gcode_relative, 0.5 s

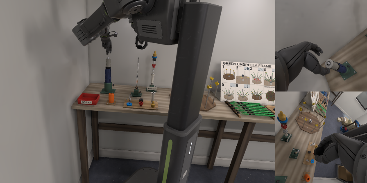R 332 -196 360, 21 6 -98, -94 -27 -22, 27, tips 12 20 104, 20 58 105, 5 60 106, -9 36 47, -18 35 42. L 553 -133 293, 0 1 -100, -59 81 1, 54, tips 13 -6 105, 20 -72 106, 5 -73 105, -8 -34 55, -18 -33 50. Base. Camera -380 720 545, 56 -73 -39, -77 -63 6

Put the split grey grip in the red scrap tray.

T1 G91 G1 X-0.5 Y0.3 Z-0.1 A0.0 B0.0 C0.0 S12.0
T1 M100 (thumb) 0.0 -1.0 0.5
T2 G91 G1 X0.2 Y0.4 Z-0.7 A0.0 B0.0 C0.0 S54.1
